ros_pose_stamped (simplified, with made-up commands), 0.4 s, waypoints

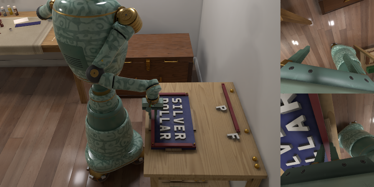R -80 -436 34, 0 0 -100, -50 87 0, 17. L 348 383 73, 0 0 -100, 0 -100 0, 110. Base. Camera -925 -943 1055, 62 43 -65, 53 -84 -5
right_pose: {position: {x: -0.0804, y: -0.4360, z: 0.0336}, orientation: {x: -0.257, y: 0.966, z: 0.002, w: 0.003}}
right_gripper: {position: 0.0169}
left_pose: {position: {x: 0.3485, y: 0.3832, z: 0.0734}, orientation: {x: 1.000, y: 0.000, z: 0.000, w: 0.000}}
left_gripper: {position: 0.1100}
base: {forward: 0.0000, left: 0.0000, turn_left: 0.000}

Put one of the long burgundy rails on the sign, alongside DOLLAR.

right_pose: {position: {x: -0.0804, y: -0.4359, z: 0.0324}, orientation: {x: -0.257, y: 0.966, z: 0.001, w: 0.003}}
right_gripper: {position: 0.0269}
left_pose: {position: {x: 0.3485, y: 0.3831, z: 0.0734}, orientation: {x: 1.000, y: 0.000, z: 0.000, w: 0.000}}
